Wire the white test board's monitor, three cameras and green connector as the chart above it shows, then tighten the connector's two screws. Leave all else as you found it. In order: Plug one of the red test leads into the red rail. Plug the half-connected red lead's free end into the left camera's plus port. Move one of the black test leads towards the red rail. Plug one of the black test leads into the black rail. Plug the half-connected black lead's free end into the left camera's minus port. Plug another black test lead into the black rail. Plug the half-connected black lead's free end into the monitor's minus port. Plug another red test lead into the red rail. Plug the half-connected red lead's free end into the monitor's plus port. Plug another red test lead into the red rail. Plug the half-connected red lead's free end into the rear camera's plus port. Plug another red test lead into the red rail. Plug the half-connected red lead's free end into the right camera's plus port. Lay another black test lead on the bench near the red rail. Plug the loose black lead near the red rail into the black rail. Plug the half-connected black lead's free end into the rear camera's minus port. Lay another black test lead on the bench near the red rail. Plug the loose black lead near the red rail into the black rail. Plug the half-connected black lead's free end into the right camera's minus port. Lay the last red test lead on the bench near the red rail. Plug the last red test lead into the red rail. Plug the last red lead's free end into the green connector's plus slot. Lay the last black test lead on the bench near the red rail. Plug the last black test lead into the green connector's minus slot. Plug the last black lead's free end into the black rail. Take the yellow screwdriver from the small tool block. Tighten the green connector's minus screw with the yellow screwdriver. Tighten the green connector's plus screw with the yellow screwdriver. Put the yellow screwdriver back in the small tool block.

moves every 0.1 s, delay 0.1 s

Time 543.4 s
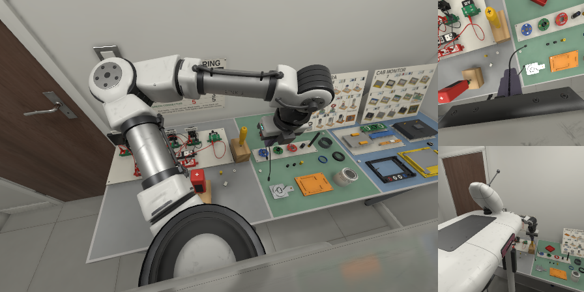C552 R541594328496597524598500518001e455544321 E489552

R464466510504497501500
R463467512504497500500
R462468513503497500500
R460472511503497500500e473503472
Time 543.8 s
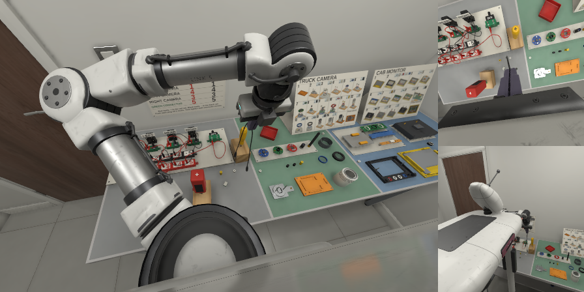C552 R524579332495595530598499521001e441543310 E489552

R457476508503496500500e471497463
R454481504502496500500e470496456
R452485501502496500500e471497450
R451490498501497500500e473503449
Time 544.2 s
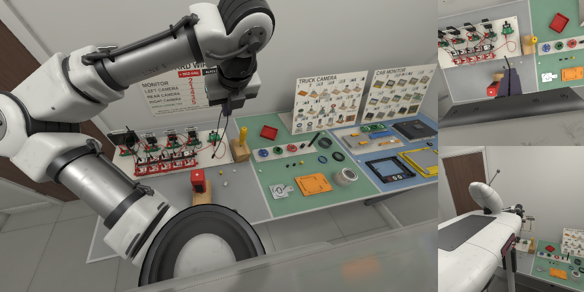C552 R505570335494594533596497526001e428543294 E489552

R450494496500497500500e476505448
R449497495500496499500e479508447
R450498493501496499500e483508445
R450499492501497499500e487510447
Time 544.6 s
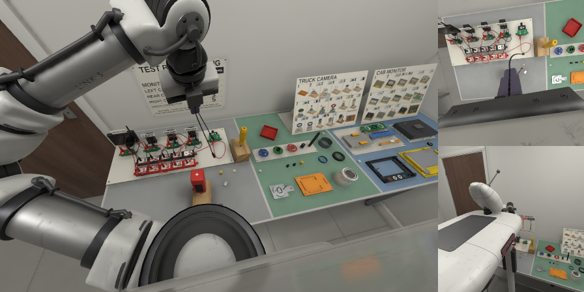C552 R483567333493594533595496531001e417545271 E489552

R450500491500497499500e492507448
R451503489499497500500e495507450
R452505486499497500500e497513455
R453508483499497499500e501511452
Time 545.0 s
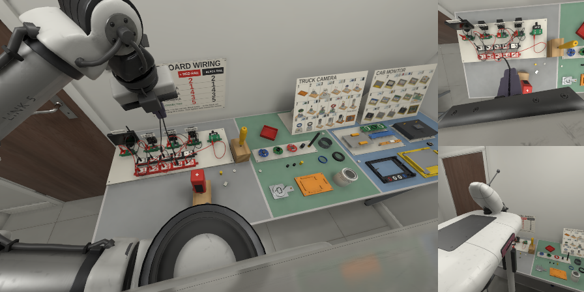C552 R462568328493594533593494535001e413550248 E489552

R454511481499497499500e503513455
R457513478498498500500e502520463
R459516476497498500500e506515462
R460518475497498499500e510510458
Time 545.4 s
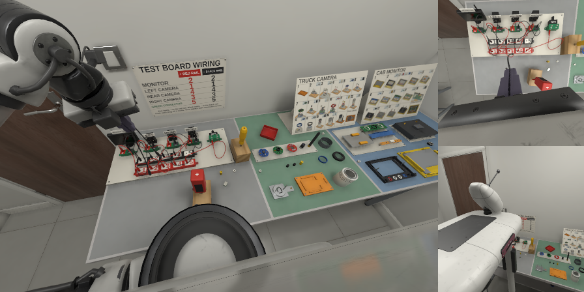C552 R442573319494595531592494539001e413557229 E489552

R461518473497499499500e510514462
R462519473497499500500e508521470
R462520473497498500500e508523474
R462519473497498499500e509520476
